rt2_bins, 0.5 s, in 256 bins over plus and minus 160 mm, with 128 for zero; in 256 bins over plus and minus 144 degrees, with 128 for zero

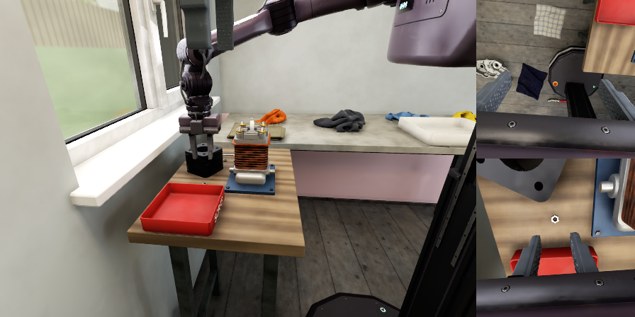R 575 -144 105, 0 0 -100, -100 -3 0, 36. L 434 228 399, 0 0 -100, 0 -100 0, 110. Base. Camera 369 512 383, 14 -91 -40, -99 -14 -2

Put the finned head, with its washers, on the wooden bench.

0 99 117 203 128 128 128 19 128 128 128 128 128 128 0 128 128 128
